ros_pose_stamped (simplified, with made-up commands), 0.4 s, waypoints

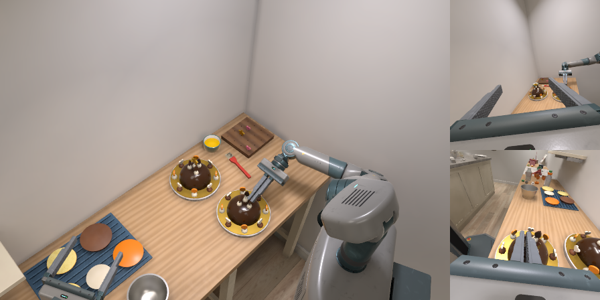R 384 -421 1017, 34 79 -52, 92 -39 0, 5. L 684 133 1337, 11 -99 -7, -99 -10 -8, 128. Base. Camera 207 482 2342, 21 -63 -75, -93 -37 5
right_pose: {position: {x: 0.3843, y: -0.4211, z: 1.0172}, orientation: {x: -0.727, y: -0.481, z: -0.409, w: 0.270}}
right_gripper: {position: 0.0055}
left_pose: {position: {x: 0.6841, y: 0.1335, z: 1.3367}, orientation: {x: 0.524, y: -0.511, z: 0.524, w: 0.435}}
left_gripper: {position: 0.1280}
base: {forward: 0.0000, left: 0.0000, turn_left: 0.000}

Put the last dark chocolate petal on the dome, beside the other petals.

right_pose: {position: {x: 0.3842, y: -0.4212, z: 1.0168}, orientation: {x: -0.725, y: -0.484, z: -0.408, w: 0.272}}
right_gripper: {position: 0.0093}
left_pose: {position: {x: 0.6841, y: 0.1333, z: 1.3367}, orientation: {x: 0.524, y: -0.511, z: 0.525, w: 0.435}}
